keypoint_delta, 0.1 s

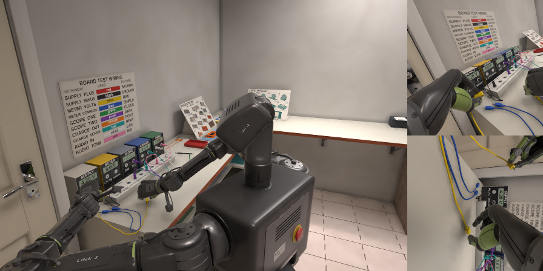R -275 639 1023, -21 69 69, -97 -9 -21, 12, tips 14 28 124, 15 67 126, 6 44 74, -10 40 66, -21 39 60. L -414 537 875, -1 76 65, 50 56 -66, 1, tips 16 -35 124, 16 -58 125, 7 -45 64, -10 -43 57, -22 -42 51. Base. Camera 665, -1 32 95, 100 2 0

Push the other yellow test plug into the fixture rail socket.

R501502500496499498504500500t500500500i500500500m500500500r500500500l500500500 L500500500497498503502503497t500493498i501507498m500500499r500500500l500500500 B500500500
